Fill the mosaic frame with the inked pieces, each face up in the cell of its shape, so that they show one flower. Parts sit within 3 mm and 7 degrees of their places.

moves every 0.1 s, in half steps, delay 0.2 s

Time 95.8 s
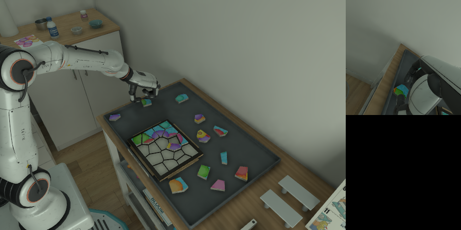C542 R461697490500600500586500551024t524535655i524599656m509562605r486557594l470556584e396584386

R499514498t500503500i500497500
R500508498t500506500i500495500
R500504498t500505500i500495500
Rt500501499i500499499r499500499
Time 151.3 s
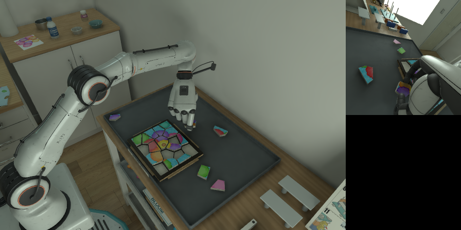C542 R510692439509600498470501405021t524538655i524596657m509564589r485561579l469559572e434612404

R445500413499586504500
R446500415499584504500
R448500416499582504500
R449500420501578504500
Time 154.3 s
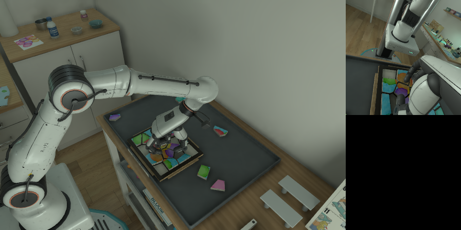C542 R489694408501600493401499485025t524535655i523599657m509563592r486560581l468558573e432597381

R511498591498442500500m500500506r499500504l501499505
R514500606499432498500m500500504r500500503l501499505
R515500617497426497500r500500503
R515500617497426495500r500500503l501500502
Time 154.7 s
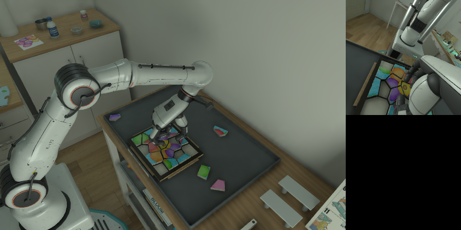C542 R493692426504600493416499446024t524535655i524599656m509562604r486557589l469555582e434604394

R517500617499424496500r500500503
R518500615499424496500l500500501
R518500613501426496500r500500502
R518498615501426494500
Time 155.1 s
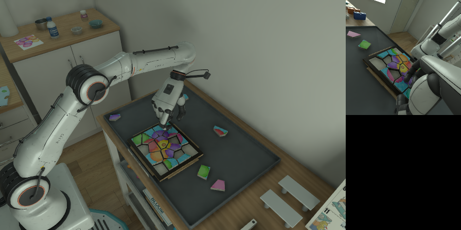C542 R496693449508600494451499413024t524535655i524599656m509562605r486557593l470555584e432616411

R519496618501424494500
R520498616503424495500
R519500609503428495500
R518500605505432495500
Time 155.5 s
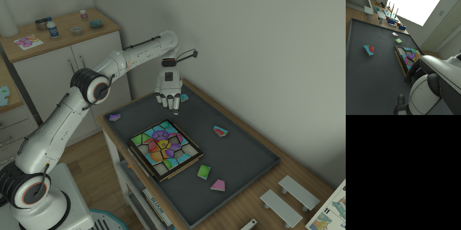C542 R500693474511599499505498400024t524535655i524599656m509562605r486557594l470555585e427627423

R514506579505448495500
R512510554505464495500
R508514529505480497500
R505512512
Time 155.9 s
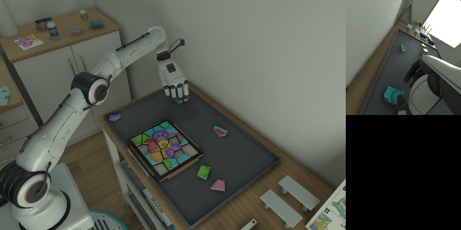C542 R503695495511599505549499413024t524535655i524599656m509562605r486557594l470555585e424632428

hold
hold
hold
hold
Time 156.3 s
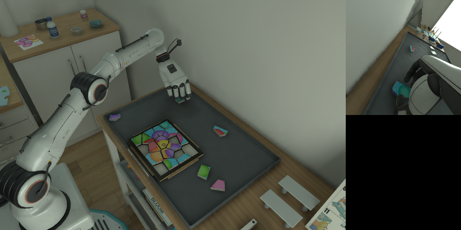C542 R504697496512599506552500414024t524535655i524599656m509562605r486557594l470555585e424632428

hold
hold
R499498496
hold
hold
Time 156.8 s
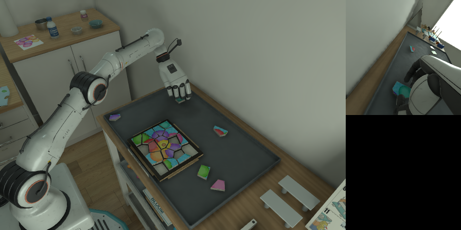C542 R504697496512599507552500414024t524535655i524599656m509562605r486557594l470555585e424631428

R501498496
hold
hold
R499506498
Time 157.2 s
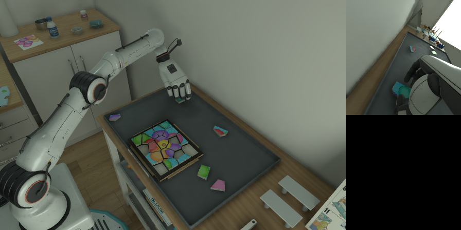C542 R504697496512599507552500414024t524535655i524599656m509562605r486557594l470555585e424631427

R499512498
R499516496
R501512496t500504499i500498500
R500506498t500506499i500495500
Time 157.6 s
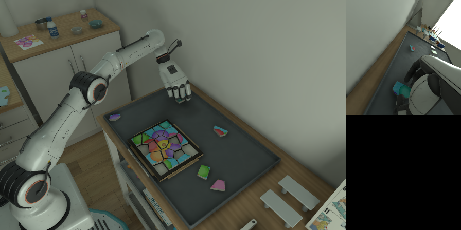C542 R504699496512599507552500414024t524535655i524599656m509562605r486557594l470555585e424631427

R499502498t500505500
R499500498t500499500i500499500
Rt500501499i500498499m500500499r500500498l501500498
Rt500504498i501496498m500500495r500500496l501500496
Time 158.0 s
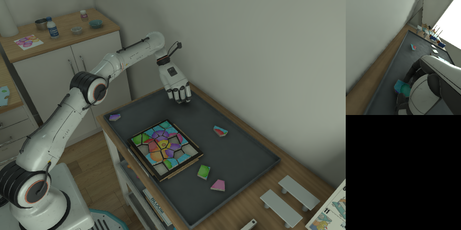C542 R504700496512599507552500414019t524538655i524596657m509562605r486557594l470555585e424631428

Ri501495498r500500496
Rt501506498i501494498m500500495r500500496l501501496
Rm500500496r500500496l501501496
Rm500500496r500500496
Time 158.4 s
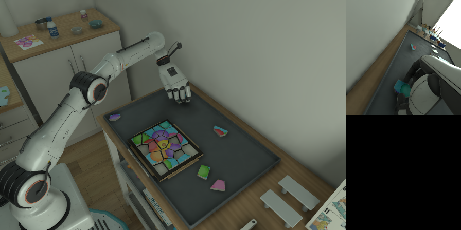C542 R504701496512599507552500414020t524538654i524596656m509562600r486557590l470555581e424631428

R500496498m500500496r499501496l500501497
R500494498m500500496r499501496l500501497
R499486496m500500496r500501496l500501497
R499476496m500501496r500501497l500501497
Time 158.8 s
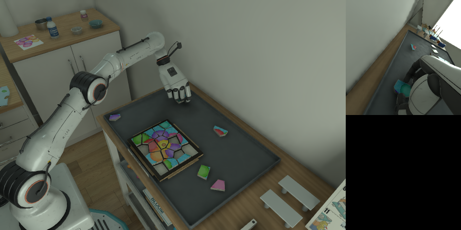C542 R504700496512599507552500414020t524538654i524596656m509562595r486557585l470557576e424632428

R500468492500496500500
R501466488500492500500m500502498r499502498l500501498
R502472476500484498500
R502484466500476500500
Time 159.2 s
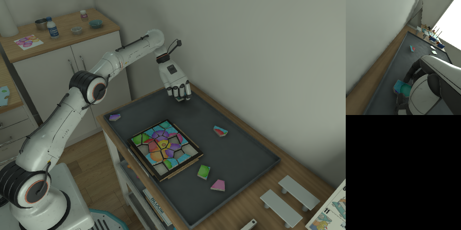C542 R504696495511599507553500415020t524538654i524596656m509563590r486558581l469558573e423627426

R503492460500472500500r500502499
R503494460500470500500
R501494451500464500500
R504494439500458500500
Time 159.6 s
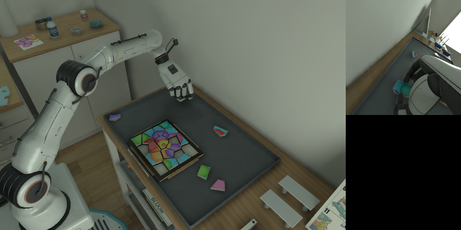C542 R505693489510599509568499427021t524538654i524596656m509564589r486560579l469559572e419610415

R504494431500456500500
R505496427502452500500
R506496415502446500500
R508496399500438498500
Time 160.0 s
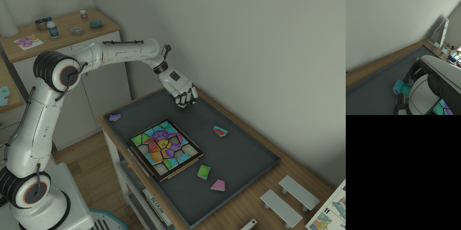C542 R506693475506599512590500456021t524538654i524596656m509564589r486561579l469559572e413594398

R506496399500440498500
R505498400500444500500
R506496413500454500500
R507496426500464500500
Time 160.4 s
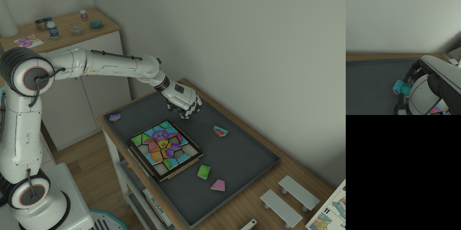C542 R506693454500599513600500500021t525538654i524596656m509564589r486561579l469559572e405583377

R507496438502472500500
R505496444500476500500
R504496450500478500500
R503498451500480500500
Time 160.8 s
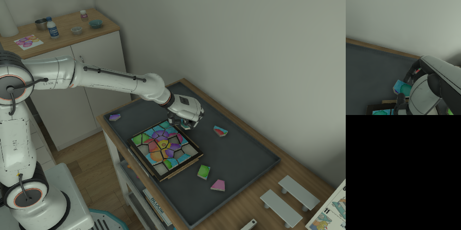C542 R507693440497599513597500523021t524538654i524596656m509564589r486561579l469559572e401581369

R504500450500480500500
R504498448500480500500
R502498447500480500500
R503500443500478502500
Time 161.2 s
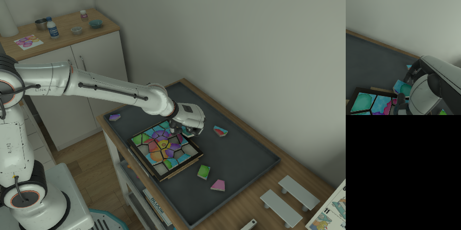C542 R508693429495599513593500538021t525538654i524596656m509564589r486561579l469559572e400580365

R504500439500478502500
R506502442500482500500
R503508453500486500500
R501510471500492500500
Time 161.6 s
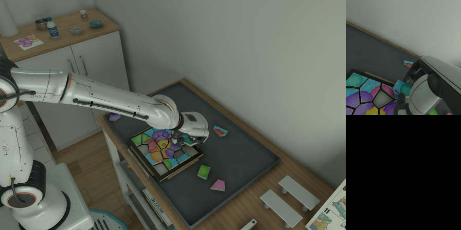C542 R509693418493599512587500550021t525538654i524596656m509564589r486561579l469559572e401580362

R501508488
R499504498
hold
Rt499506498
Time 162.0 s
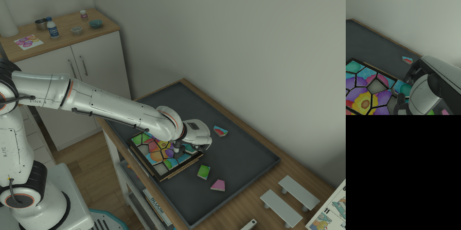C542 R510695413492599512584500554021t525538654i524596656m509564589r486561579l469559572e402580362

hold
hold
R500498500500498500500
hold
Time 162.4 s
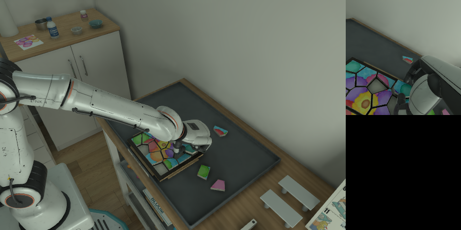C542 R509695413492599511584500554021t523538654i524596656m509564589r486561579l469559572e402580362

R498500501
hold
R498498500
hold
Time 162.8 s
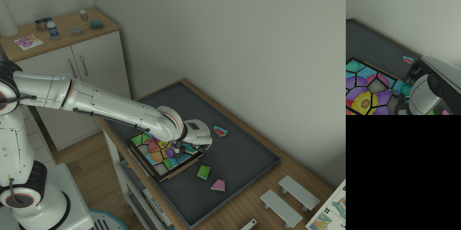C542 R509695413492599511584501555021t523538654i524596656m509564589r486561579l469559572e402580362

hold
R498500500
R498506500500502500500
R498510500
R499510498
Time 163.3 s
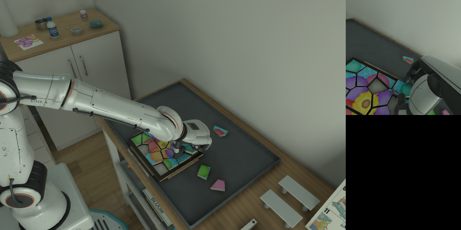C542 R509696413492599511584501554021t523538654i524596656m509564589r486561579l469559572e402580362

R499508498
R498506500t501505498
R498504500t500502499i500498499
R500502500t500499500i500501500
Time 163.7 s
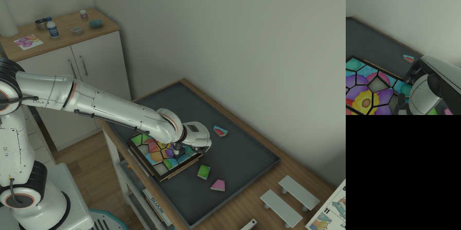C542 R509698413492599511584501554021t523538654i524596656m509564589r486561579l469559572e403581362

hold
Rt500499500
Rt500499500i500501500m500499504r500499502l500499502
Rt500499500m500499508r500495505l501497507
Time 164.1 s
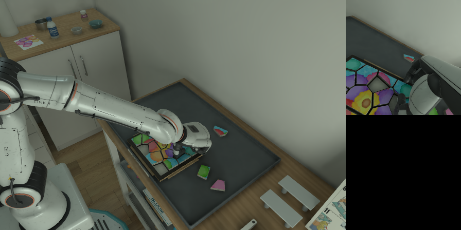C542 R509698413492599511584501554022t523537654i524596656m509564589r486561579l469559572e404581362

Rm500499508r500497508l500498505
Rm500500508r500499505l501497505
Rm500499507r500500503l501499506
R498492500m500499506r500500503
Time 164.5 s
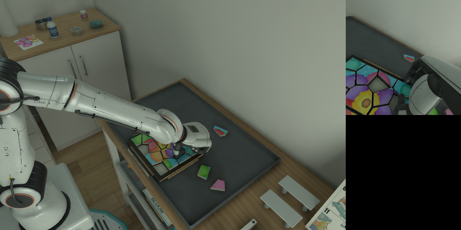C542 R509698413492599511584501554022t523536654i524597656m509563599r486557587l469556578e404581362

R498484500t500499500i499501500r500500503l501501504
R496474499t499493504i498506504r500500503
R493466503500498500500t497489513i498510512r500500503
R477468511498488500500t495492512i498508511r500500503
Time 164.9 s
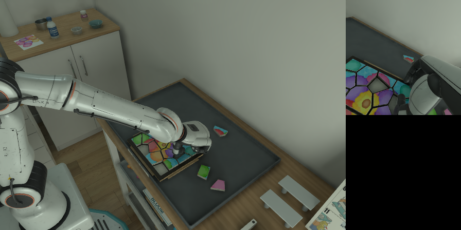C542 R509695413492599511584501554025t523534655i523599658m509562605r486557591l470556584e402580362

R451478523496476499500t497497506i499504506
R426488536496462499500t500499502
R404496547496452499500
R392498555494444499500t501499500
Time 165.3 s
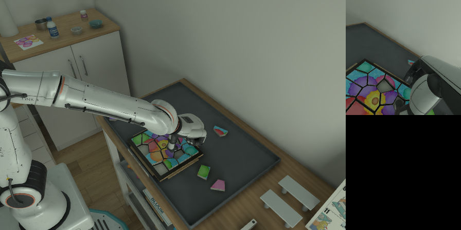C542 R500691418492599508574501567038t519526667i521608669m509562605r486557593l470556584e396579361

R390500556494442501500t501499500
R388500556496442501500
R386500555496442499500
R389498554496444499500
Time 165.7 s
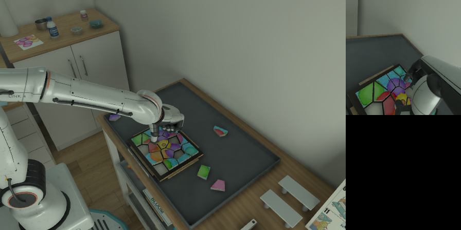C542 R473690431493600498535504594039t521525668i521608669m509562605r486557593l470556584e389578360

R386500557498444500500
R386500557498442500500
R389500554498442500500
R389500554498444500500
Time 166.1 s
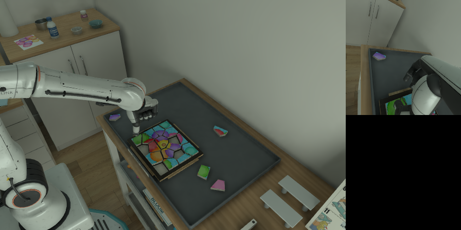C542 R452690441498600493498507600039t521525668i521608669m509562605r486557593l470556584e385578359

R391500552499446498500
R409502544500454498500
R433504531502466500500
R458506519501480502500
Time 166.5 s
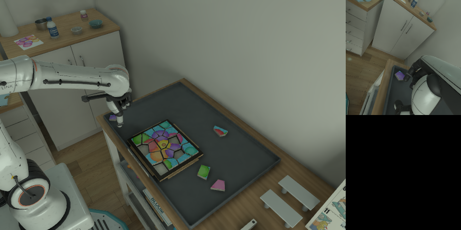C542 R430691452505599490460511591039t521525668i521608669m509562605r486557593l470556584e385578359

R480508508
R496506501501498502500
hold
R500498498501500502500
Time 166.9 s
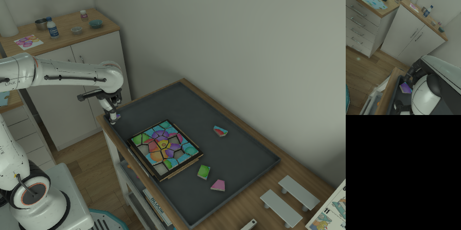C542 R425692455505599491452510587039t521525668i521608669m509562605r486557593l470556584e386578361

R500498498
hold
R500506498
R500512498
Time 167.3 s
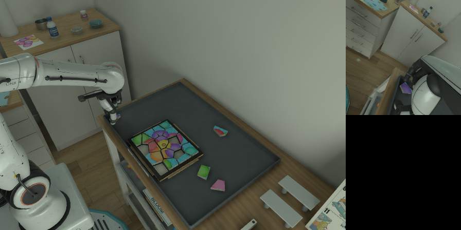C542 R425692455504600492452510587039t521525668i521608669m509562605r486557593l470556584e386578361

R500514498
R500512498
R500510498
hold
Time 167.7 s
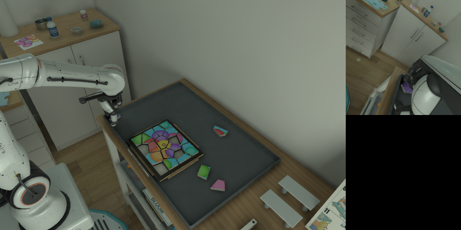C542 R425695455504600491452510587039t521525668i521608669m509562605r486557593l470556584e387578362

R502500499
R505498497
R511500498
R517500498
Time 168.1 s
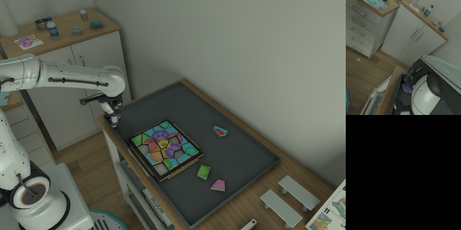C542 R425696455504600492452510587039t521525668i521608669m509562605r486557593l470556584e387578363

R517498498
R513498497
R507494497
R500490498t500501498i500499498
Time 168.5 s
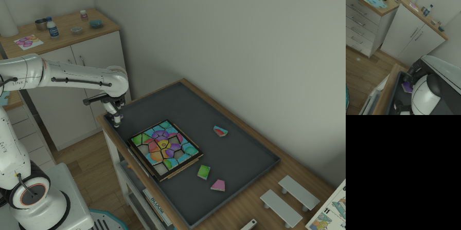C542 R429696455504600492452509587039t521525668i521608669m509562605r486557593l470556584e389578364

R498490500500502500500t502506489i502493488
R498496501502504500500t503512487i503488488
R501500504502510500500t502511491i502489493
R502502509504518501500t501504499i500502500
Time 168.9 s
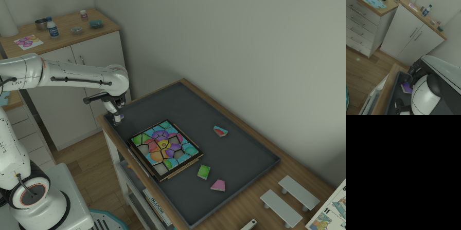C542 R429695455504600492453509588028t523532658i523600658m509562605r486557593l470556584e388578363

R503504513506526501500t500499499i500500499m500500499r500500499l500500499
R503504515506532501500t500495499i501496499m500500501r499500500l500499500
R505504515506534501500t500502499r500500501
R504502517508534502500i500500499r500500501l500500501
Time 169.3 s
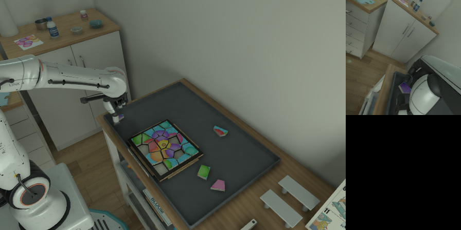C542 R429696458501600494473506596023t524534655i524594656m509562605r486557593l470555584e387578362

R503502515508530500500t501507499i500499499m500500498r500501499l500501499
R501502513506526499500t501502500i500499501m499500500r500501500l500501500
R500502508504520499500t500499500i500500501
R501500504502512499500i500500501m500500501r500500501
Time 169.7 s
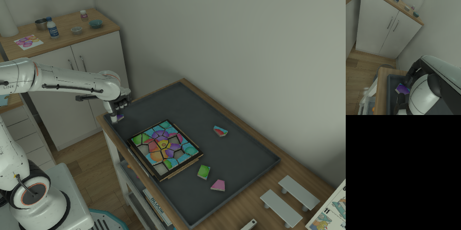C542 R430697462500600498492502600017t524540654i524593656m509562604r486557593l469556584e384578360

R500498500502504499500t499500500i500499500
Rt500503499i500496499m500500498r500500498l501500499
R500500498t500501500i500499500m500500501r500499500l501499500
Rt501502500m500500501
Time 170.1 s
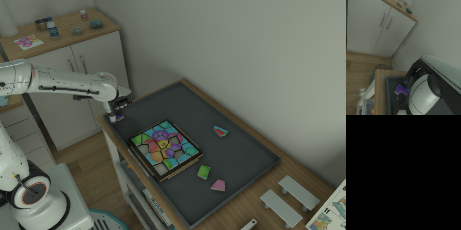C542 R430697462500600499497501600017t524539654i525592656m509562605r486558593l470556584e384578359

Rr500500501
hold
R500500498
R502506499500506500500
R505512497500508500500
